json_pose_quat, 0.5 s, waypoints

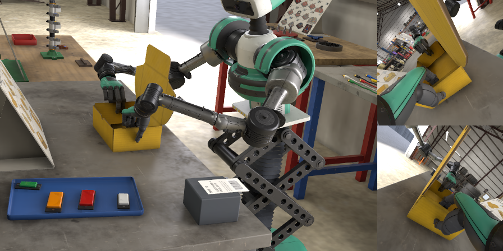R 545 -98 55, 0 45 -89, -4 89 45, 18, tips 15 32 123, 24 65 124, 6 65 124, -10 44 57, -22 42 51. L 540 141 47, 4 -15 -99, -2 99 -15, 3, tips 14 -37 124, 19 -55 125, 5 -55 125, -11 -44 56, -22 -42 51. Base. Camera 1019 1712 688, -36 -87 -34, -93 35 9
{"right": {"position": [0.545, -0.098, 0.055], "rotation": [0.004, -0.018, 0.973, 0.230], "gripper": 0.018, "thumb": [0.015, 0.032, 0.123], "index": [0.024, 0.065, 0.124], "middle": [0.006, 0.065, 0.124], "ring": [-0.010, 0.044, 0.057], "little": [-0.022, 0.042, 0.051]}, "left": {"position": [0.540, 0.141, 0.047], "rotation": [0.022, -0.011, 0.997, -0.074], "gripper": 0.003, "thumb": [0.014, -0.037, 0.124], "index": [0.019, -0.055, 0.125], "middle": [0.005, -0.055, 0.125], "ring": [-0.011, -0.044, 0.056], "little": [-0.022, -0.042, 0.051]}, "base": [0.000, 0.000, 0.000]}

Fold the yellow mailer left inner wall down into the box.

{"right": {"position": [0.545, -0.079, 0.031], "rotation": [-0.005, -0.016, 0.974, 0.228], "gripper": 0.023, "thumb": [0.016, 0.030, 0.123], "index": [0.024, 0.068, 0.125], "middle": [0.006, 0.070, 0.124], "ring": [-0.010, 0.044, 0.058]}, "left": {"position": [0.536, 0.145, 0.024], "rotation": [0.000, -0.014, 0.997, -0.071], "gripper": 0.000, "thumb": [0.020, -0.074, 0.104], "index": [0.020, -0.039, 0.117], "middle": [0.005, -0.037, 0.114], "ring": [-0.011, -0.043, 0.056], "little": [-0.021, -0.042, 0.051]}, "base": [0.000, 0.000, -0.001]}
